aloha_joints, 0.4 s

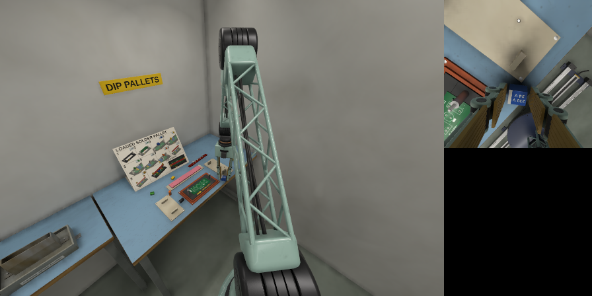R joints 43 48 108 5 34 12, 548 -455 35, -9 15 -98, -86 -52 0, 44. Torso joints 155. Base. Camera 38 144 803, 55 -62 -56, -75 -66 0
[0.746, 0.846, 1.880, 0.092, 0.588, 0.202, 0.25, 0.155, 0.000, 0.000, 0.000]

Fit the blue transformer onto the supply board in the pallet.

[0.746, 0.845, 1.881, 0.092, 0.586, 0.202, 0.17, 0.155, 0.000, 0.000, 0.000]
